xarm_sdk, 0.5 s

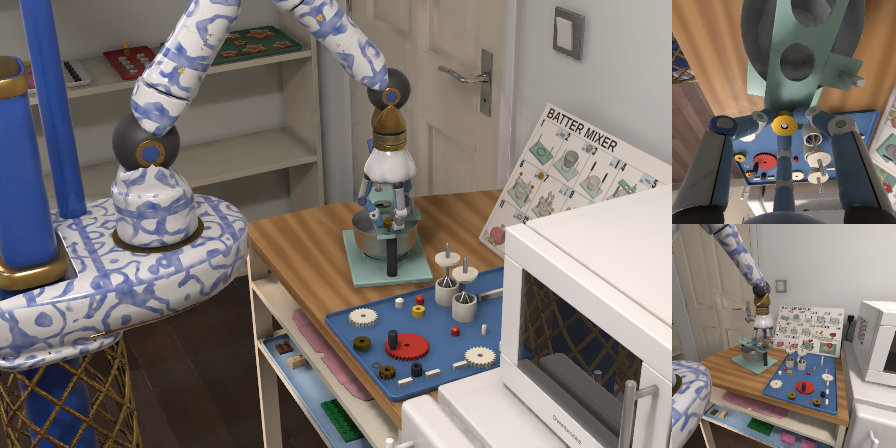R 463 -109 926, 0 -1 -100, 80 -60 0, 23, tips 0 -19 146, 18 10 146, -16 10 146. Base. Camera -266 -1564 1753, 35 82 -45, 91 -41 -4
arm.set_servo_cartesian([462.5, -108.6, 925.9, 179.9, 0.4, 53.2])
arm.set_gripper_position(137)
arm.move_thumb(0.0, -19.4, 146.2)
arm.move_index(17.6, 9.6, 146.2)
arm.move_middle(-16.1, 10.1, 146.4)
base.move(0.0, 0.0, 0.0)

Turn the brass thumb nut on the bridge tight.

arm.set_servo_cartesian([462.2, -109.2, 926.6, 179.1, -0.1, -9.9])
arm.set_gripper_position(48)
arm.move_thumb(0.0, -6.8, 140.3)
arm.move_index(-0.5, 2.6, 137.2)
arm.move_middle(-0.2, 0.1, 137.4)
base.move(0.1, 0.1, 0.0)
